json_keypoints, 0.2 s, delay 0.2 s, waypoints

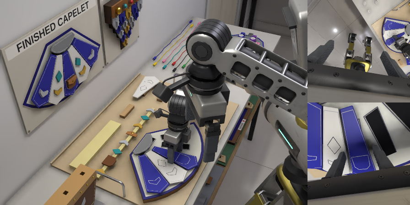R 338 -245 872, 5 7 -100, -64 -76 -8, 63. L 393 95 1299, 0 0 -100, 0 -100 0, 110. Base. Camera 587 583 1800, -16 -76 -63, -98 21 0
{"right": {"points": [332.1, -253.6, 991.2, 364.6, -213.7, 875.1, 311.4, -276.9, 868.1]}, "left": {"points": [392.6, 95.1, 1419.3, 392.7, 30.0, 1299.4, 392.6, 160.0, 1299.3]}, "base": [0.0, 0.0, 0.000]}

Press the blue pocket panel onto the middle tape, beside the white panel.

{"right": {"points": [333.7, -251.3, 993.4, 365.4, -212.7, 876.2, 310.6, -277.8, 871.0]}, "left": {"points": [392.2, 95.0, 1419.5, 392.4, 30.0, 1299.5, 392.3, 160.0, 1299.5]}}
